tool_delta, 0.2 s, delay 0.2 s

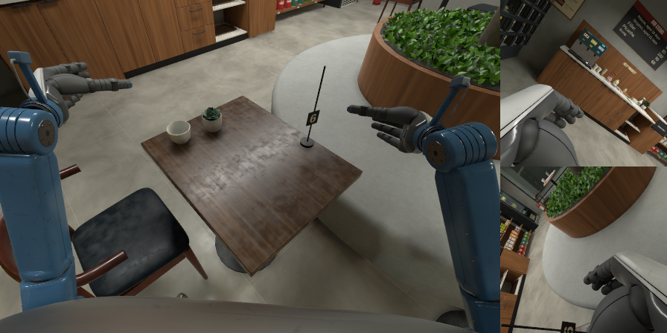R 341 410 585, -61 26 75, 77 42 48, 136, tips 21 -15 175, 30 148 177, 6 149 178, -18 150 173, -40 147 146. L -384 306 592, 47 25 85, 88 0 -48, 136, tips 21 15 175, 30 -148 177, 6 -149 178, -18 -150 173, -40 -147 146. Camera 1429, 0 74 67, 100 0 0

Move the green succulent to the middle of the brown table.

L495500512498498501495t500493501i500507501m500507500r500507500l500505503
